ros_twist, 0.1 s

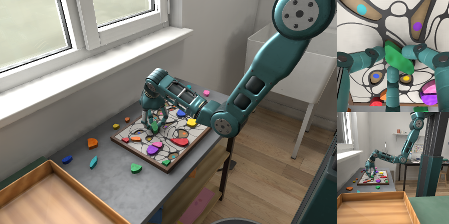R 515 -19 821, 0 0 -100, -88 48 1, 27, tips 0 -21 152, 20 12 153, -18 11 153. Base. Camera -17 576 1447, 49 -65 -58, -80 -60 -1

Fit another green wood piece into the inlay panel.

twist: {linear: {x: 0.002, y: -0.005, z: -0.014}, angular: {x: 0.00, y: 0.00, z: 0.00}}
gripper: {position: 0.012}
thumb: {thumb_x: 0.000, thumb_y: 0.000, thumb_z: 0.000}
index: {index_x: 0.000, index_y: 0.000, index_z: 0.000}
middle: {middle_x: 0.000, middle_y: 0.000, middle_z: 0.000}
cmd_vel: {linear: {x: 0.000, y: 0.000}, angular: {z: 0.00}}
